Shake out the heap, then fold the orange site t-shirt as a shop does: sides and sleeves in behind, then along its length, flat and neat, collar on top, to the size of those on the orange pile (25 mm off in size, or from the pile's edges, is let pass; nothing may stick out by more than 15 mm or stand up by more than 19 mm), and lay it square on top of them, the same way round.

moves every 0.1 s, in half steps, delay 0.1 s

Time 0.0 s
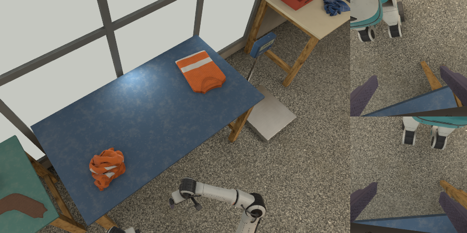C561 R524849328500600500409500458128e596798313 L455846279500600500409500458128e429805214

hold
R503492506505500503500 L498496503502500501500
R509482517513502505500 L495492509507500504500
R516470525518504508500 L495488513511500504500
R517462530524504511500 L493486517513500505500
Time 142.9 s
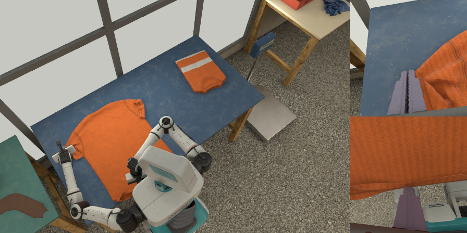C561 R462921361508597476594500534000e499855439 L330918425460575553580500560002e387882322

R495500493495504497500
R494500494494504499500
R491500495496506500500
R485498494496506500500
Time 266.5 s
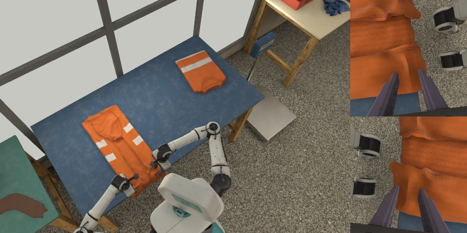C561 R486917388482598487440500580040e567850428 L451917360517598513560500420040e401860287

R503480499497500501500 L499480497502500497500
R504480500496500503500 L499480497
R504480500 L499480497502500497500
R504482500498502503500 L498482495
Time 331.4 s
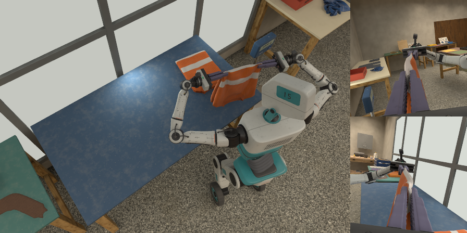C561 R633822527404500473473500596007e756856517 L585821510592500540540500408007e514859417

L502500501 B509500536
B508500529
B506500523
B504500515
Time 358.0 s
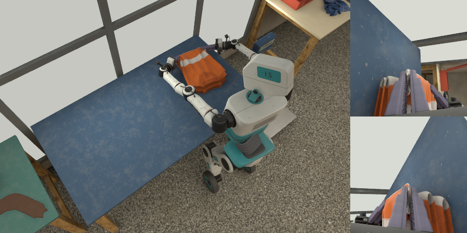C561 R565908640407534511534594499007e664869569 L519908617542534584519406529007e533867501

R498498499500500500519 L498498499500500500519
R501496498 L500496500e486502492
R501496498 L501500498e471504479
Le478502483
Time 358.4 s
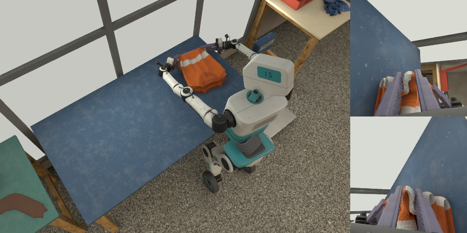C561 R565907640407534511534594500026e665868569 L519908617542534584519406529026e530867498

hold
hold
R500500500
R504498500 L497498496
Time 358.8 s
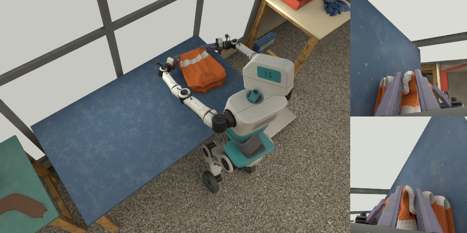C561 R565907640407534511534594500026e665868569 L519907617542534584519406529026e529867498

R509498500 L495498493
R515498502 L491498488
R518498501 L489496487
R520496502 L486496483
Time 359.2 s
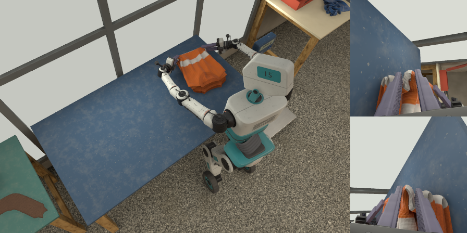C561 R568907640407534511534594500026e669868570 L517907615542534584519406529026e524867494

R522496501 L487496481
R524496502 L485496482
R526496503 L485494482
R526494503 L484494480
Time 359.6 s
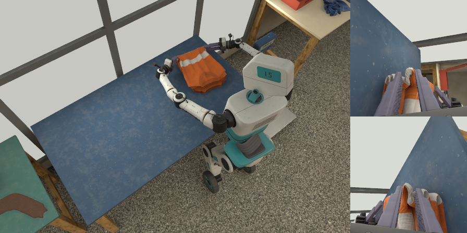C561 R573906641407534511534594500026e675868571 L514906611542534584519406529026e520867489

R526494503 L482496479
R526494503 L482496479
R527494501 L484494480
R527494501 L484494480
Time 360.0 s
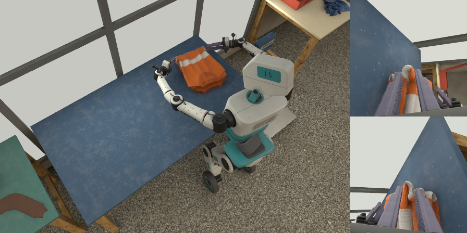C561 R579904641407534511534594500026e682867572 L510904606542534584519406529026e516867484

R526494503 L486494481
R520496502 L488496484
R515496502 L489498487
hold
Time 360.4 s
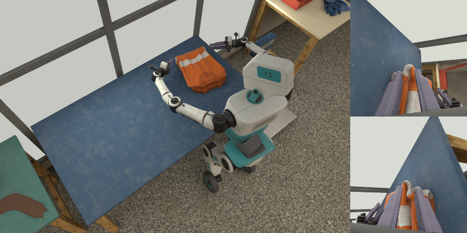C561 R583903642407534511534594500026e686867572 L507904602542534584519406529026e513866480

R503500502
L500500500
R500500500
L498498499
R505496498504496500500 L498494495503504504500
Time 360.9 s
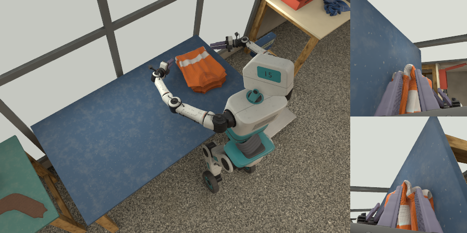C561 R584903642407534511534594500026e686867572 L507904602542534584519406529026e513866480

R510492499510492499500 L498490492504506509500
R513490498514492496500 L497488489505508512500
R512486495514492496500 L496488486504510514500
R515486494514490496500 L495486484506510515500
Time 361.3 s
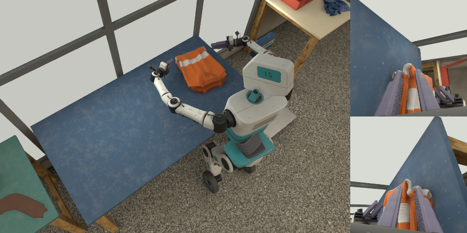C561 R586902642407535509536593509026e687866572 L506902600544535583527407525026e512865479

R516486493516488495500 L495484484505512516500
R516484493518486496500 L496484482506512517500
R517484494518486496500 L499482481506514517500
R518484492519486495500 L496482479506514517500
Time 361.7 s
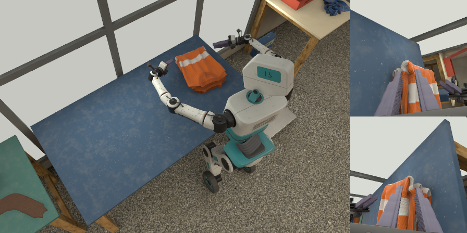C561 R589898640407537505537590524026e689863572 L506898596547537580540410518026e510863477

R520482488521486496500 L497480477507514520500
R520482488521486496500 L500482475507514520500
R521482487522484494500 L500482475507516520500
R521482487522484494500 L500480475508516523500
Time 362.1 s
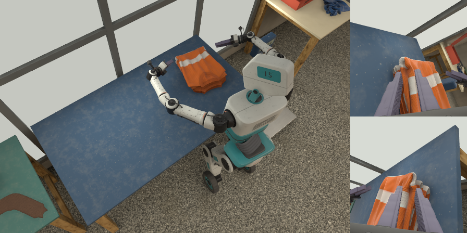C561 R594894638408540501537583541026e694861572 L505894591549540577555417508026e508860473

R522482485524484495500 L501480473508516523500
R522480485523482497500 L501480473509518521500
R520480484523480497500 L502480471511520522500
R521480482524480498500 L507478472511520522500
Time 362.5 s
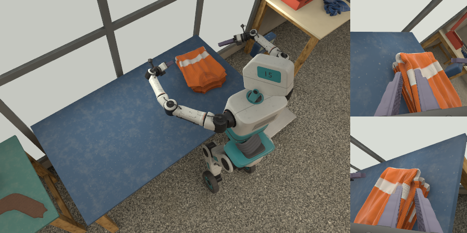C561 R598890635410544497533573560026e698858572 L505890585552544573568427495026e505857469

R522478480526478499500 L506478469513520521500
R523480479526478499500 L506478469513522521500
R522480478523478499500 L506480469512522520500
R523480476523478499500 L508480470511522522500
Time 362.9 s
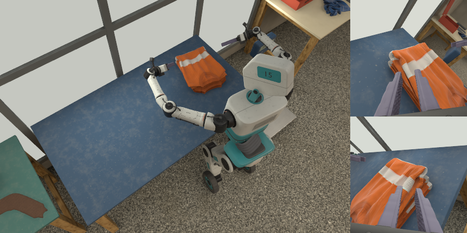C561 R603886630412546491523559578026e702856571 L506885579556546569577441477026e503855465

R523480476524478498500 L507480467512522523500
R523482476524480498500 L508480465513522521500
R523482476523480499500 L510482466512520520500
R523484476523480499500 L509482468510520519500
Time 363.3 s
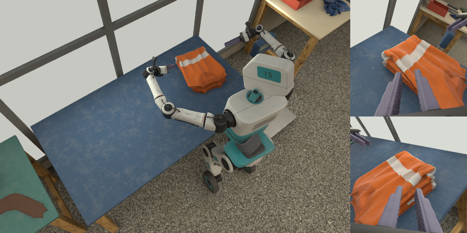C561 R608882625414550486511543590026e706854570 L508881571559549564581458459026e502853460

R520482477522480498500 L510482469511520518500
R520482477519482499500 L509484471511518518500
R520484477519482499500 L508486470509518517500e496486479
R520486477519484499500 L509484471509516517500
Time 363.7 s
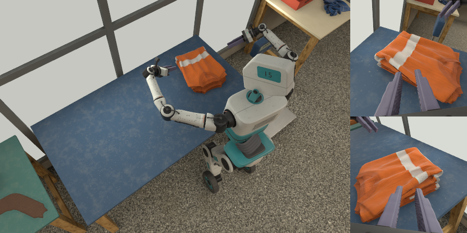C561 R613878620417553483497527596026e710852569 L510877565560552560579473445026e501850456

R517486478519484499500 L510486474510516515500
R516488479516486500500 L507488474508514514500
R513490480514486499500 L508488477507514513500
R513490482513488498500e512488495 L507490479505512512500
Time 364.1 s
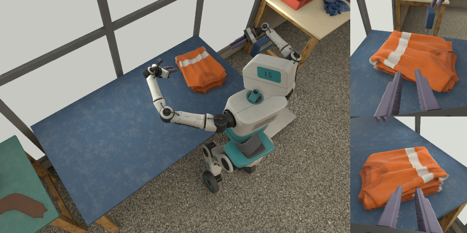C561 R617875615419556481486514598026e714851567 L512874559561555557574486435026e500849452

R511490485512490500500e511488497 L507492483506510510500
R507496492 L504496489
hold
R500498500500498500500 L500498500500502500500
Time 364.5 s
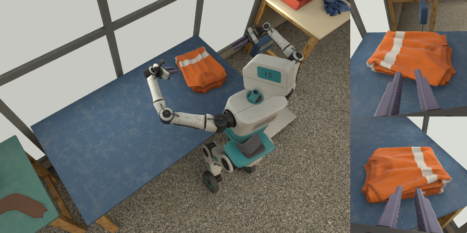C561 R619874612421558480481507598026e716849566 L513873555561557555571493430026e499848450

hold
hold
R500504496503498502503 L504504497503502502503
R503506490510494503506 L507506492508506507505
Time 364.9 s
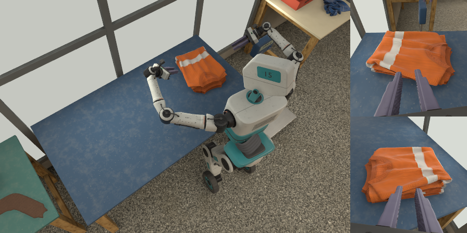C561 R619873612421558480480507598026e716850566 L513872555561557555570493429026e499848450

R504508489513490505500 L507508488511510509500
R505510487515490506509 L509510489513510510504
R506512485515488506500 L509512489513510510500
R507512483518488505504 L511512485512512511504
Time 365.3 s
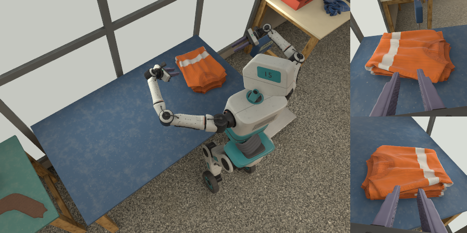C561 R620876610420557480473496596035e719851565 L515874553561556556565504425035e499850446

R505514482518488505500 L512514484514514512500
R505512482519486506505 L513512485516514512505
R505514482518484508500 L513514485518514513500
R506514481520484509505 L513516485517516514505
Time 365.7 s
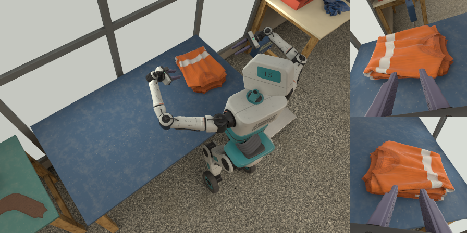C561 R621878606420556480464481591044e723853562 L517877550561555556556519420044e499852441

R506516478521484507500 L514516483517516514500
R507516479523484508505 L516514484520516513505
R506516478523482508500 L517516482520518513500
R506516478523482508505 L517518482519518515505
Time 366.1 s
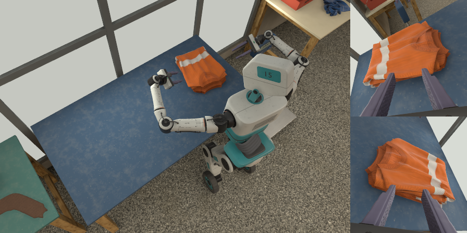C561 R622882601419554479455464581054e727855559 L521881546562554557543536418054e499854436

R504516477523484508500 L516518484519516515500
R507518476523484508504 L516518484521518516503
R506518478525482509500 L519518483521518516500
R504518477527482508503 L519518483521518516503
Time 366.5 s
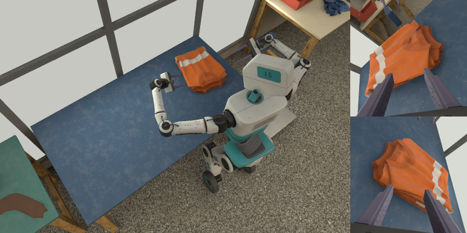C561 R623885596418553478448447567063e731857556 L524885542563553556527553420062e500856431

R504518477527482508500 L519518483522518517500
R504516477526482507503 L518516485522518517503
R503516479525482509500 L519518486520518518500
R501516478525482509503 L517518486520516518503
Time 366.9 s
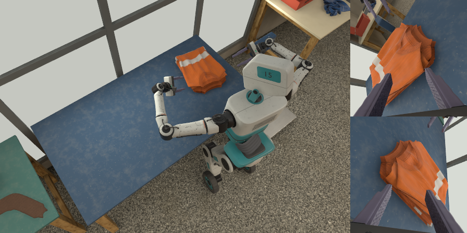C561 R624889591418552478444431547069e734858554 L529888539564552556508569428068e500857427

R502516476525482509500 L517516486521516516500
R501516478526484507500 L519516487522516514503
R500516479524484507500 L519518487519516515500
R499514481521486507505 L518516489517516514500
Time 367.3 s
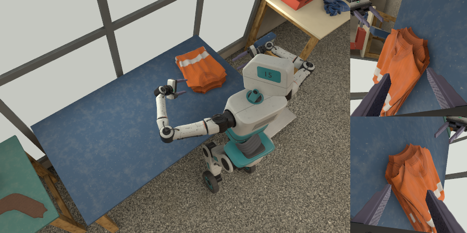C561 R624893586417551477444421525072e737859551 L533892536565551557491579440074e501857423

R499514481521486507500 L517514491517514514500
R499514481519486506500 L515514490517514514504
R500512484518488505500 L515512490515512513500
R500512484517490507503 L514512492513510510500
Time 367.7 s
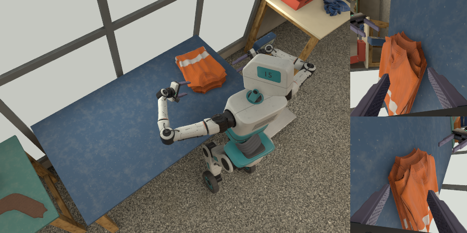C561 R624896582417551476447416506077e738859550 L536895534565550556476585453078e502857421

R499510486515490506500 L513510493511510509500
R500508488511492504500 L510510494509510508500
R499504493508494502500 L505506496506506506500
L501502498502500501503
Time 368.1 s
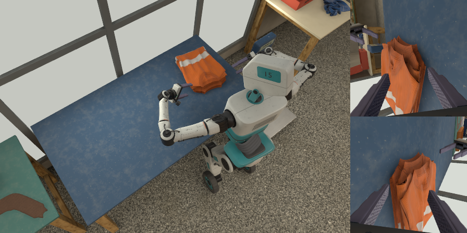C561 R624898579417550476450414494080e739859549 L539898532566550556467586462078e502858420

L500500500
L500500500500500500500
hold
hold
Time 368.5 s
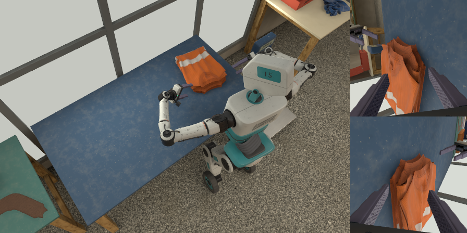C561 R624898579417550476450414493080e739859549 L539898532566550556467587462081e502858420

hold
R491498500e494494506 L505498507e496494511
R483496497499500497497 L510496515499502502496e496498516
R477494496 L514496519498502503500
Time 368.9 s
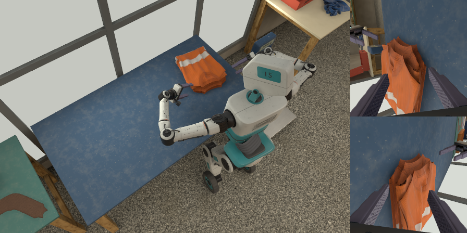C561 R622897579417550476450414493080e738858550 L540897534566550556466586462081e501857421

R475494495502498497500 L516496520496502503493
R472494496502498497500 L518496521
R472496496502498497495 L519498524498502503500
R472496496502498497500 L519498524497502505500
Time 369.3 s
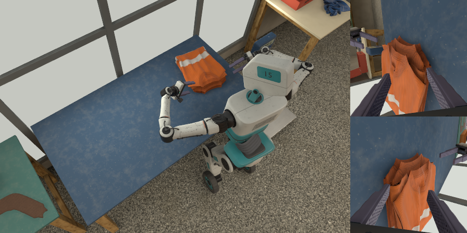C561 R616896578419553475447415491072e734860554 L544897538566553554464585461074e500859427

R472498496500498496500 L520498522498502503496
R472498496500498496500 L521500521498502503500
R472500496502498497495 L518500521498502503496
R475500495 L516500520
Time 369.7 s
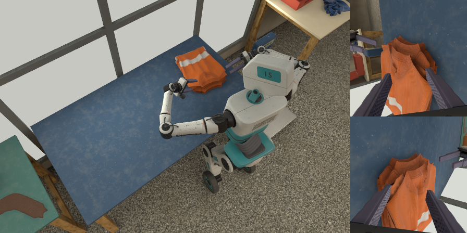C561 R610896577421556474445417490067e729861558 L548896543565556552461583460066e500860433

R477502496500500500497 L517502519
R479502497 L516504516
R480504498 L515506515500500500495
R483506497 L511506513
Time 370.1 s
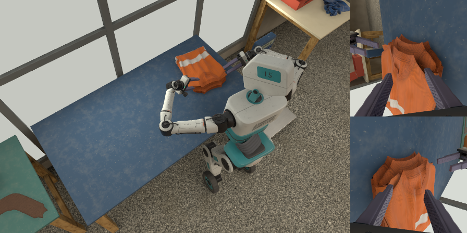C561 R605896576421556474445417490064e725862560 L551897547565556551460583460061e500861438

R485506498500500500496 L510506510
R488506498 L509506509
R490506497 L508506507
hold
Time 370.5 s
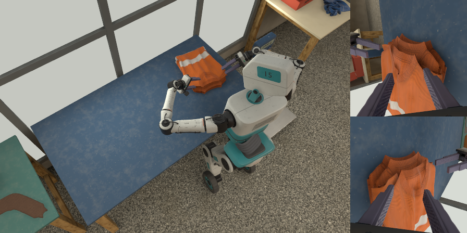C561 R602898576421556474445417490060e723863561 L553899549565556551461583460061e500862440

L502500501
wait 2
L500500500
R499504502 L500504500
R499508502 L500506500
